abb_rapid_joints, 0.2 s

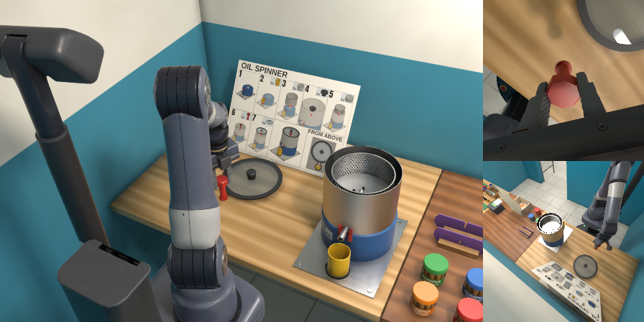R joints -26 23 104 0 53 -37, 388 161 126, 0 0 -100, 90 -44 0, 34. Torso joints 474. Base. Camera -459 -487 1065, 64 43 -63, 51 -86 -7
MoveAbsJ [-26.2,22.9,104.1,-0.3,53.0,-37.5], vmax, fine, tool0;
g_MoveTo 33.8;
Set_torso [473.6];
Set_base [0.0,0.0,0.0];

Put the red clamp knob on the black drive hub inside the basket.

MoveAbsJ [-23.1,17.0,101.0,-0.3,61.9,-44.2], vmax, fine, tool0;
g_MoveTo 1.3;
Set_base [-0.2,0.1,0.0];
